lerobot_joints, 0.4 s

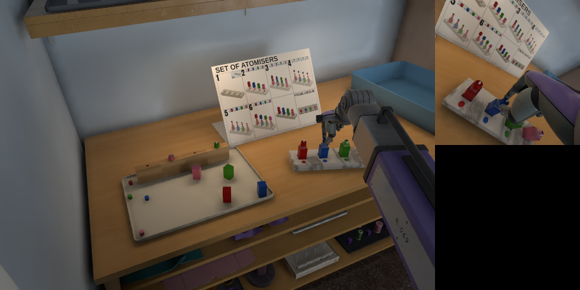R joints 43 97 92 1 -56 -3, 569 -457 899, 4 -6 -100, 76 -64 7, 0, tips 15 36 122, 16 64 122, 7 33 70, -8 29 64, -17 31 57. Torso joints 522. Base. Camera 170 331 1466, 63 -52 -57, -66 -75 -5
{"j1.pos": 42.7, "j2.pos": 97.0, "j3.pos": 91.9, "j4.pos": 0.9, "j5.pos": -56.3, "j6.pos": -3.0, "grip.pos": 0, "thumb_x.pos": 14.8, "thumb_y.pos": 35.8, "thumb_z.pos": 121.9, "index_x.pos": 15.5, "index_y.pos": 63.7, "index_z.pos": 122.4, "middle_x.pos": 7.1, "middle_y.pos": 32.7, "middle_z.pos": 70.3, "ring_x.pos": -8.0, "ring_y.pos": 28.5, "ring_z.pos": 64.5, "little_x.pos": -16.7, "little_y.pos": 30.7, "little_z.pos": 56.5, "t1.pos": 522.2, "forward.pos": 0.0, "left.pos": 0.0, "turn_left.pos": 0.0}

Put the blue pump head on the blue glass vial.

{"j1.pos": 42.7, "j2.pos": 97.5, "j3.pos": 92.1, "j4.pos": 0.9, "j5.pos": -56.7, "j6.pos": -3.0, "grip.pos": 0, "thumb_x.pos": 15.5, "thumb_y.pos": 45.2, "thumb_z.pos": 118.7, "index_x.pos": 16.5, "index_y.pos": 55.4, "index_z.pos": 120.9, "middle_x.pos": 7.1, "middle_y.pos": 32.7, "middle_z.pos": 70.2, "ring_x.pos": -8.6, "ring_y.pos": 28.7, "ring_z.pos": 62.7, "little_x.pos": -16.4, "little_y.pos": 30.8, "little_z.pos": 57.9, "t1.pos": 522.2, "forward.pos": 0.0, "left.pos": 0.0, "turn_left.pos": 0.0}
